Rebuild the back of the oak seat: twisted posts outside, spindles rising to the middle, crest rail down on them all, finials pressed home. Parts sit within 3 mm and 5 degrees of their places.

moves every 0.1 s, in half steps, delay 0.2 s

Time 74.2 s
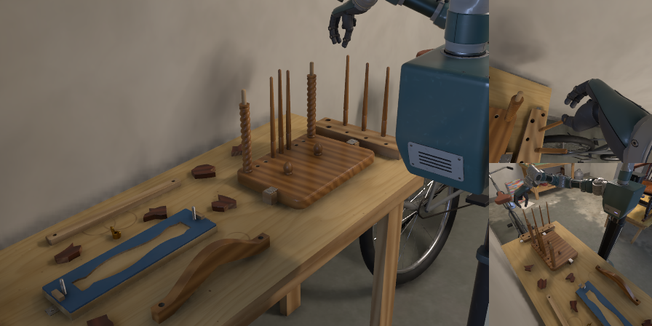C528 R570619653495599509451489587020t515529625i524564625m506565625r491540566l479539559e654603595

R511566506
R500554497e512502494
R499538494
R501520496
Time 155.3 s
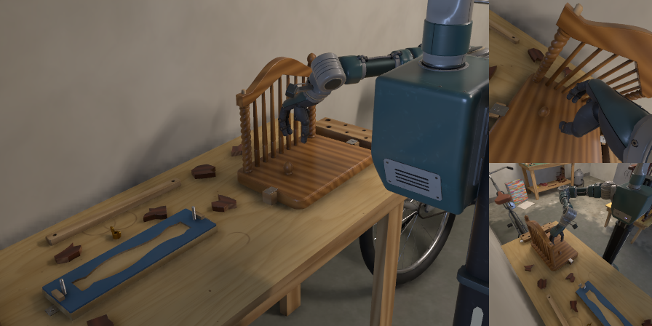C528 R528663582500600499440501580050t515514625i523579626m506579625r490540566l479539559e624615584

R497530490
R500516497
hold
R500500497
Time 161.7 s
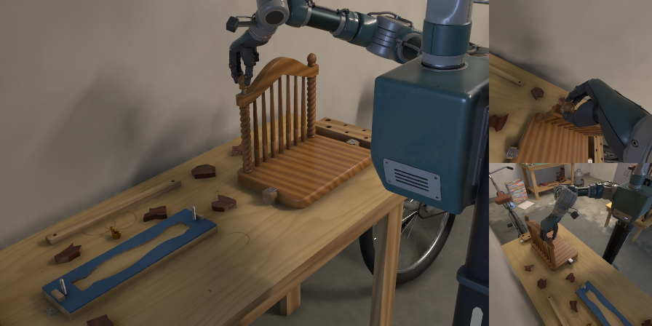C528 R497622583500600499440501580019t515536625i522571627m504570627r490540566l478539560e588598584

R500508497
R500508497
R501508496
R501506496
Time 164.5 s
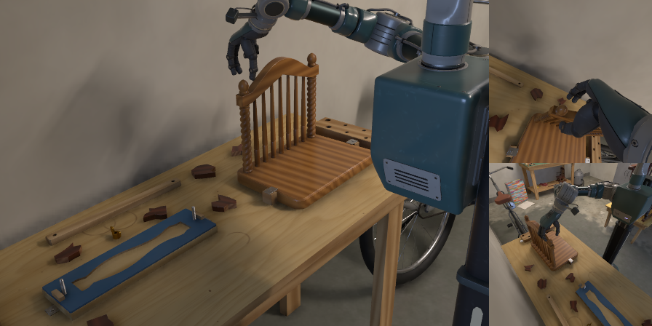C528 R497617583500600499440501580050t515514624i524580626m506580625r490540566l478539560e587596584

Rt530518498i501519498m500512502r500499505l501500501
Rt550540486i502541489m500538499r499507532l500500516
Rt548560469i502550480m499559487r494547553l493522540
Rt520568456i502540478m498556477r493592534l483564537
Rt489557460i501521485m498536478r494592503l479579510
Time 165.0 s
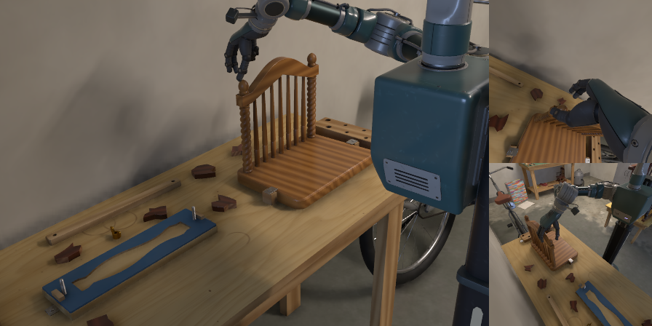C528 R497617583500600499440501580053t555538619i525609621m506604627r489540586l479538569e587596584

Rt486530478i501509492m499515488l486561486
Rt487511493i500506493m500506494r500519487l496523487
Rt494503500r500509492l501507493
R495508496505500504500t496502500r500506494l501504496
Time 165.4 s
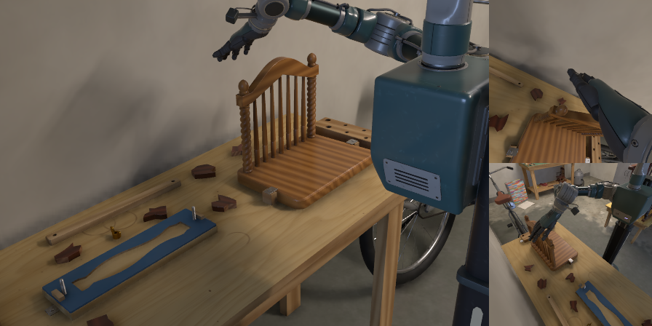C528 R497617583500600499440501580028t560602574i527640601m504651604r483637605l459618590e587596584

R487522494511500509500
R478534495517498514500
R477540500525498517500
R481538505528500520500t501499500
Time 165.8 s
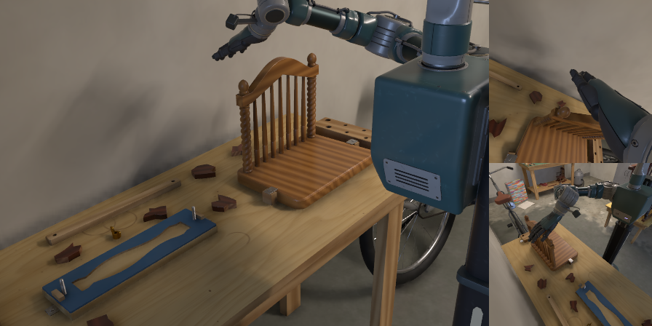C528 R495620583496600504440495580029t556604574i526643597m504653602r483644598l460623585e587597584

R484536508527500521500e520528503
R485536509527498521500t501500500e519526502
R487540507527498521500
R489542504524498519500t499501500
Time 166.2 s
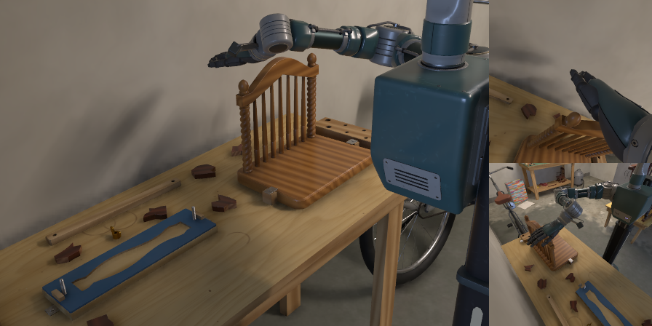C528 R490628585482596523442471576029t556603574i526643597m504653602r483644598l460623585e589603584

R493542502516498512500
R497538500509500505500
R498528499t501499500
R500516497
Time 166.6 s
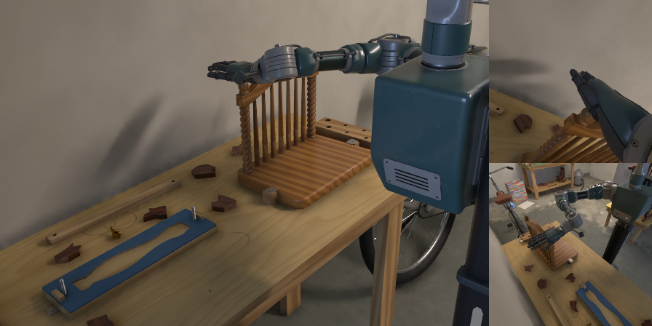C528 R488636587471589535445455570029t556604574i526643597m504653602r483644598l460623585e592610584

R500506497t500499500
Rt499500500
Rt499501500
hold
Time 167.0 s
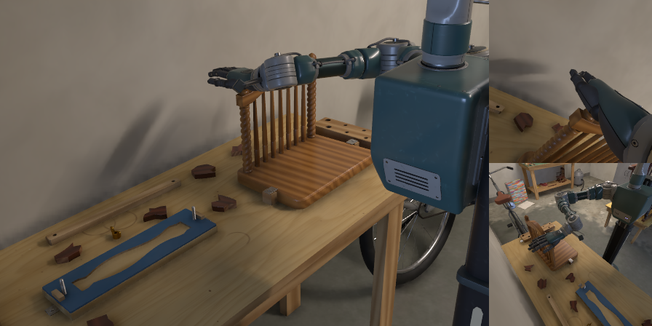C528 R488640588472589536446454570030t556603574i526643597m504653602r483644598l460623585e592613584

R500500497
R500506497
R501510496t501500500
R501512496
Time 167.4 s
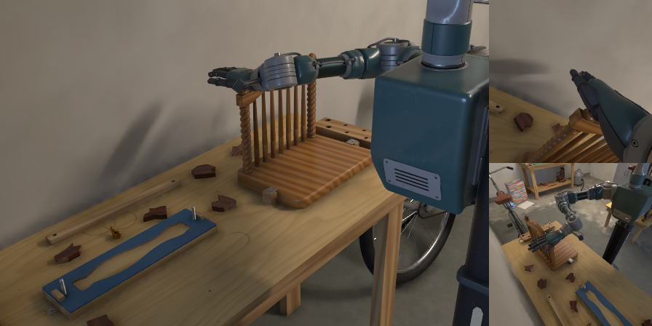C528 R488640588472589536446454570029t556604574i526643597m504653602r483644598l460623585e592613584

R501512496
R500514497
R500516497t498501500
R500520497
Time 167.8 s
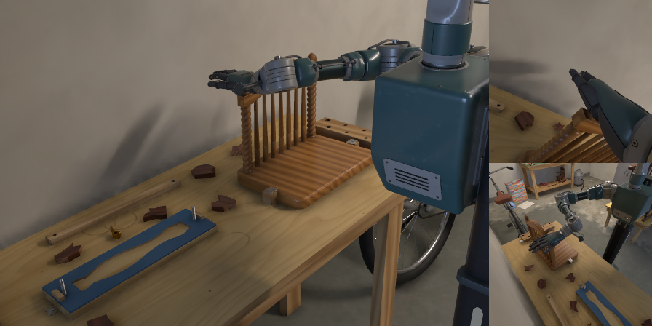C528 R488641587472589536446454570029t557603574i526643597m504653602r483644598l460623585e592614583

R500522497
R500526497t501500500e503506500
R501530498
R501534498
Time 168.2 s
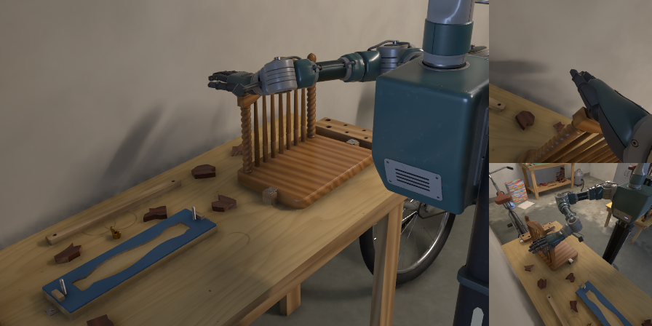C528 R488642587472589536445454570029t555604574i526643597m504653602r483644598l460623585e592614583

R498500499500500500500t499500500
R498500499
hold
R504502495
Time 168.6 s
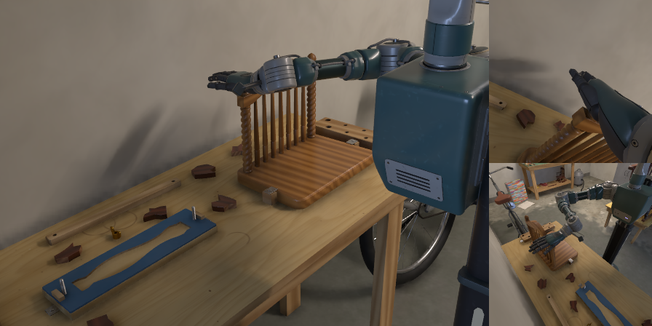C528 R487642587474590535444456571030t557603574i526643597m504653602r483644598l460623585e592613583

Rt498501500
Rt501500500
hold
R500502497502500501500t501500500
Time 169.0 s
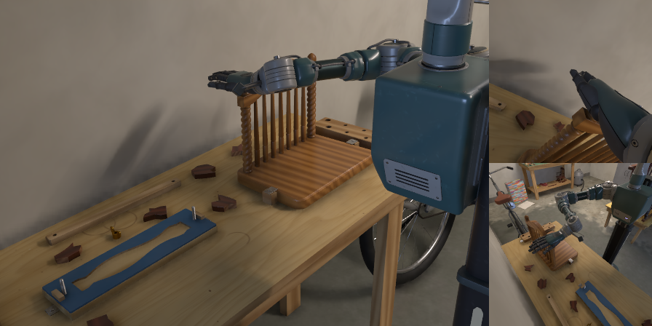C528 R488642588472589536445455570029t555604574i526643597m504653602r483644598l460623585e592613584

R502490497t499500500
R502470497t500499500
R509446505t500500501
R520432516t498501500
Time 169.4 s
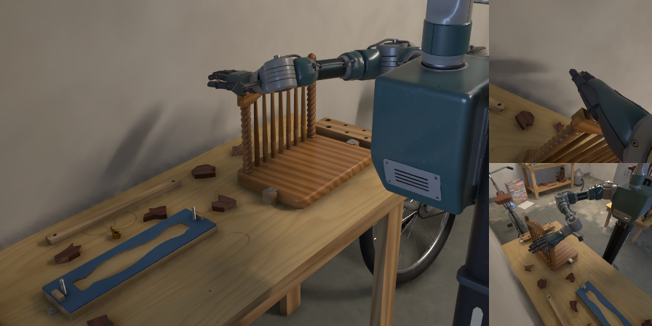C528 R488641588472589536445455570029t557603574i526643597m504653602r483644598l460623585e592613584

R539438534502500501500t498501500e548464513
R555452553t500501500
R564472564t499500500
R569488567502502501500t499500500
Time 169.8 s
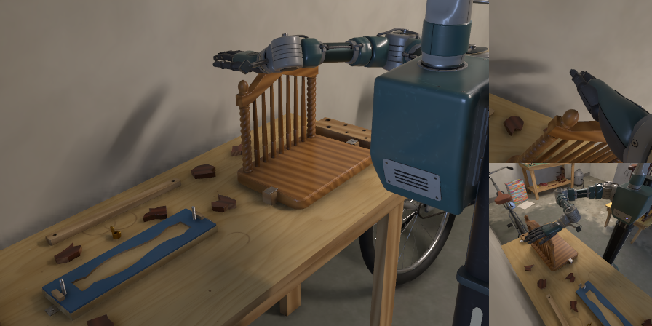C528 R493628593472589537445454570029t556604574i526643597m504653602r483644598l460623585e597608585

R569496567t496502500
R568498569t499501500e583490495
R568498569t494502500
R569498567t497501500
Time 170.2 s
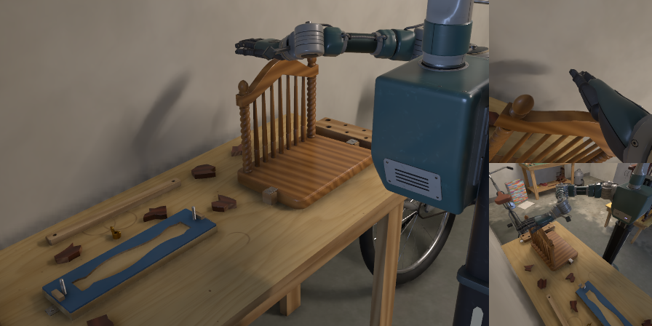C528 R507626608471588537446453570029t556604574i526643597m504653602r483644598l460623585e614606586

R569498567t501500500
R568498569
R569504567
R567508566502500501500
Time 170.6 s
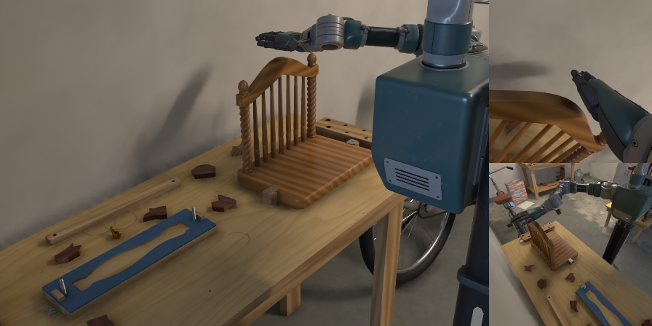C528 R522626623471588538446453570028t554605574i526643597m504653602r483644598l460623585e630604584

R561520561t500500501
R551534551
R537544534e523498490
R521546519
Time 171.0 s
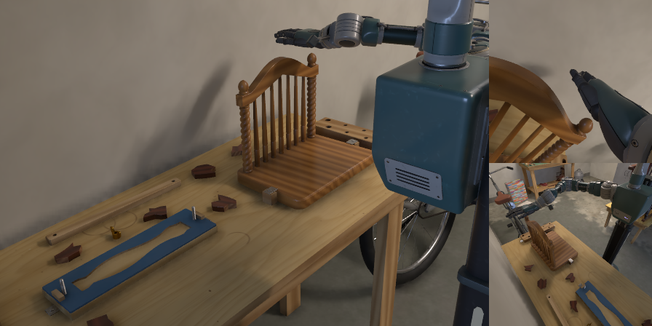C528 R535629637471588538446452569029t556604574i526643597m504653602r483644598l460623585e642603580

R508538506
R503530500
R500514497
hold
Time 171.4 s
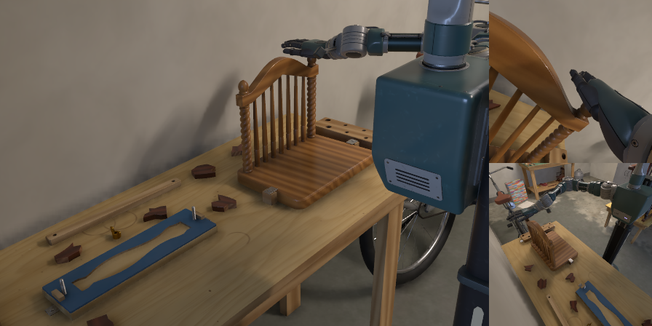C528 R539638641471588538446452569029t556604575i526643597m504653602r483644598l460623585e645604578

R500500497
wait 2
R501502496
R501506496502500501500
R501510496
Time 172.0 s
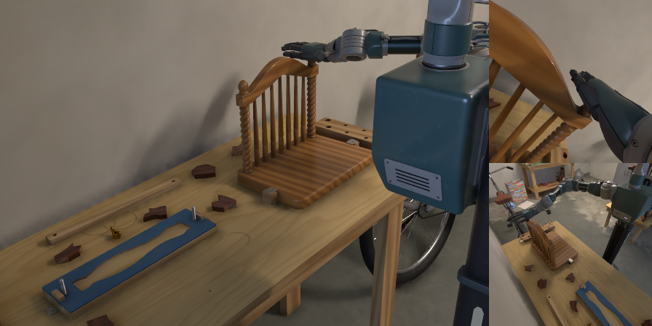C528 R539639642471588538446452569029t556604575i526643597m504653602r483644598l460623585e645604578

R500512497
R500516497
R500522497
R501526498
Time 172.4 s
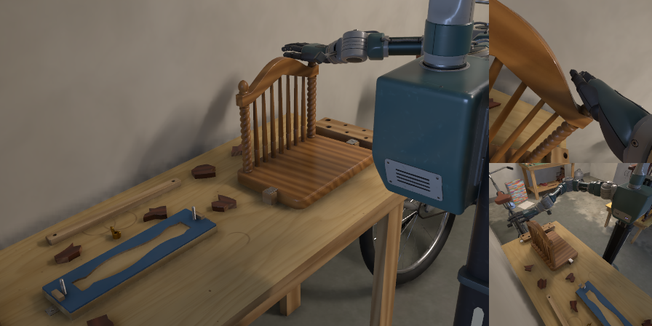C528 R539640641470587539446451569029t556604575i526643597m504653602r483644598l460623585e645604578

R500530500
R500534500
R500538500
R500500500
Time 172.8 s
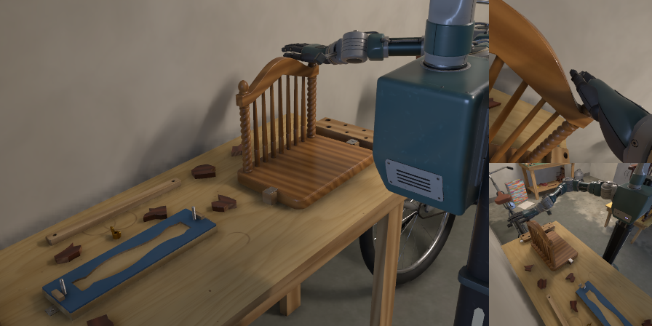C528 R539640641470587539446451569029t556604575i526643597m504653602r483644598l460623585e645605578

hold
hold
hold
hold
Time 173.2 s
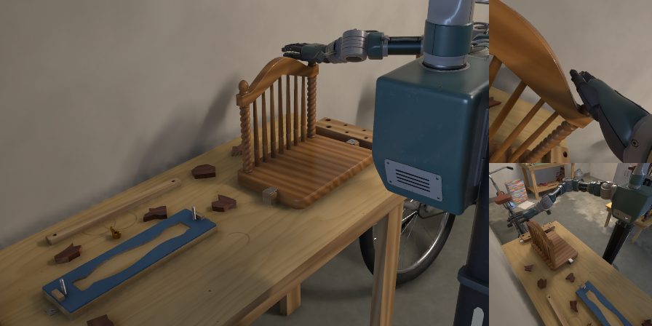C528 R539640642471588538446452569029t556604575i526643597m504653602r483644598l460623585e645605578

hold
hold
R501482496
R504458495
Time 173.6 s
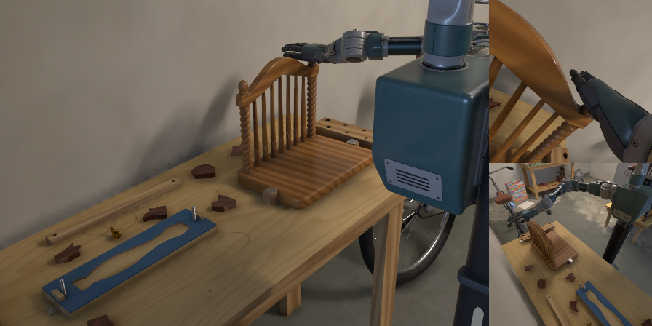C528 R539640642471588538446452569029t556604575i526643597m504653602r483644598l460623585e645605578

R510428497
R518410499
R538412504
R555428508
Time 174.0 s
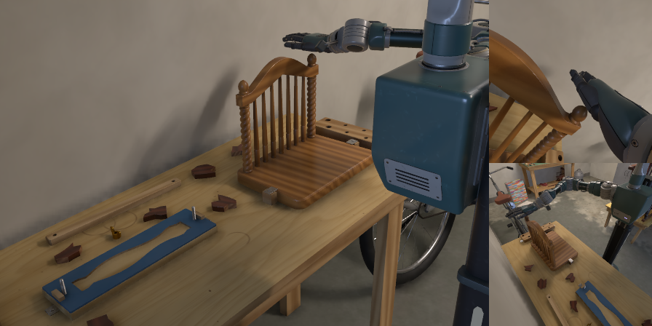C528 R541630642471587539447452569029t556604575i526643597m504653602r483644598l460623585e646603578

R563452511
R558472510
R543486506
R529492502
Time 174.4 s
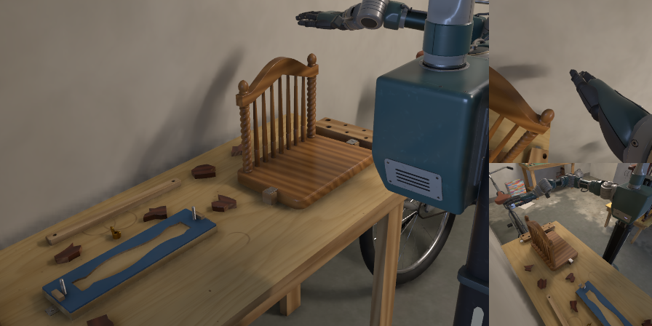C528 R552617644470587539447451569029t556604575i526643597m504653602r483644598l460623585e653599574

R513496500
hold
hold
hold
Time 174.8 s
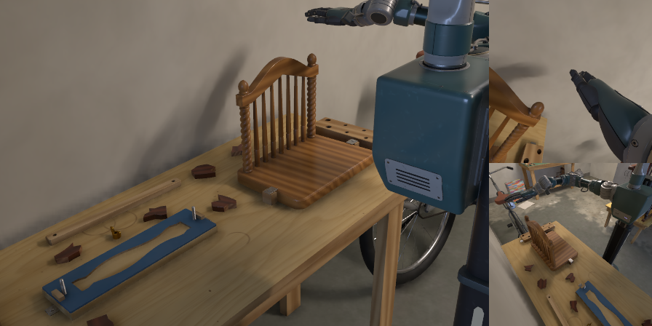C528 R557616645470587539447451569029t556604575i526643597m504653602r483644598l460623585e657598572

hold
hold
hold
hold
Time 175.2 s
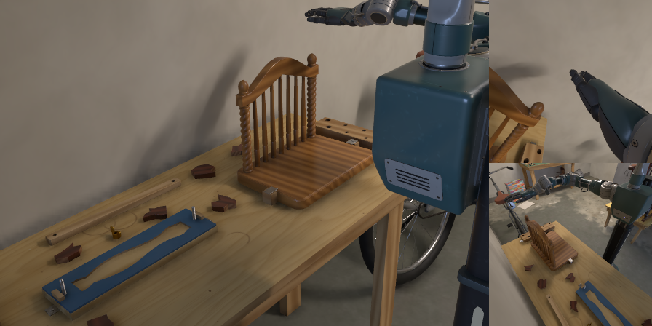C528 R557616646470587539447451569029t556604575i526643597m504653602r483644598l460623585e657598572

hold
hold
hold
hold
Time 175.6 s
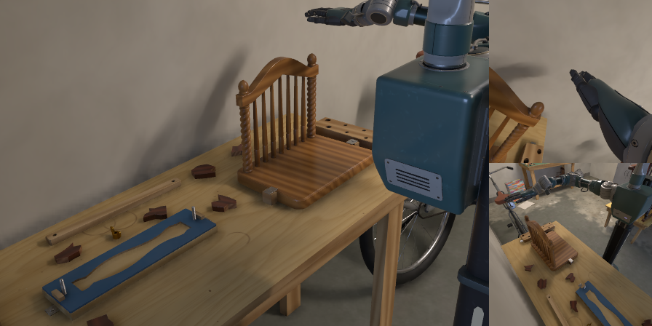C528 R557616645470587539447451569029t556604575i526643597m504653602r483644598l460623585e657598572

done
